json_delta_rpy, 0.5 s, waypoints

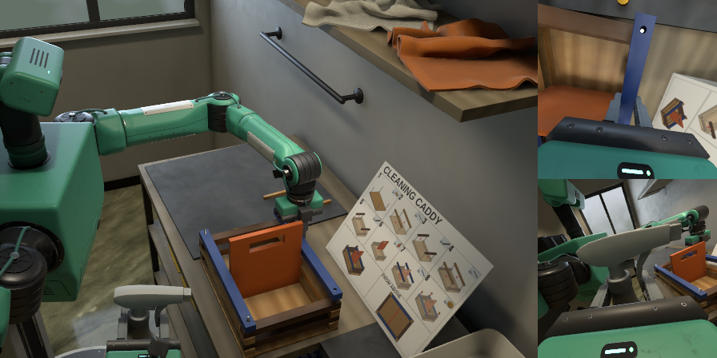R 311 -321 312, -12 99 -1, 98 12 -17, 51. L 626 88 123, -1 0 -100, 94 33 -1, 23. Base. Camera 462 -945 1018, 7 82 -57, 100 -7 3

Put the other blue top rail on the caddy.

{"right": {"position": {"x": -0.2, "y": 1.2, "z": 0.5}, "rotation": {"roll": -0.1, "pitch": 0.0, "yaw": 0.0}, "grip": 0.42}, "left": {"position": {"x": -2.2, "y": 0.1, "z": -2.1}, "rotation": {"roll": 0.1, "pitch": -0.3, "yaw": -0.3}, "grip": 0.00}, "base": {"forward": 0.1, "left": -0.1, "turn_left": 0.0}}
